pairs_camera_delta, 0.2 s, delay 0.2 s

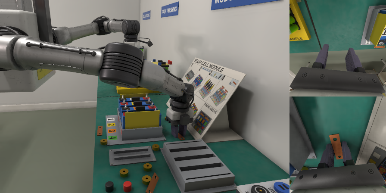R 136 147 838, -2 95 32, 94 -9 34, 23. L -73 -186 1103, -2 95 32, -6 32 -95, 46. Base. Camera 1164, 2 -95 -32

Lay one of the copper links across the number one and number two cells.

R: position x=+0 y=-3 z=-1 rotation rx=+0.1 ry=-0.1 rz=+0.1 grip=-13 | L: position x=+0 y=+0 z=+0 | base forward=+0 left=+0 turn_left=+0.0
